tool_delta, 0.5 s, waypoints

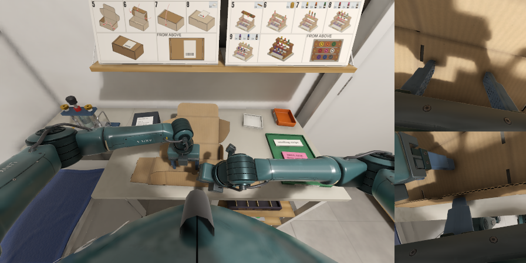R 23 487 240, -37 87 32, 91 41 -4, 0. L -47 530 318, 0 100 1, 100 0 -5, 80. Base. Head 0 46. Camera 545, 0 72 70, 100 0 0

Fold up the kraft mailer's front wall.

R523510524502510500501 L494499514501498500499 B500500500 E500500
